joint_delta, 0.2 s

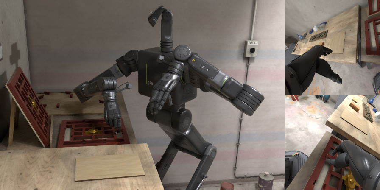R joints 56 31 -61 126 60 -84 31, 330 -8 896, -21 0 -98, 59 80 -13, 0, tips 15 37 124, 16 59 125, 7 45 63, -10 42 56, -22 42 51. L joints 78 69 -39 142 80 -103 64, 338 255 1081, 0 0 -100, -100 0 0, 96, tips 15 12 123, 21 -106 124, 4 -106 125, -13 -107 122, -28 -104 102. Torso joints 275. Base. Camera 1240 1021 1497, -69 -66 -30, -70 72 2

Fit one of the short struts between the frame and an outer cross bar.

R497501494497490501496501t501513496i502488496m500500501r500500501l501500500 B500500500
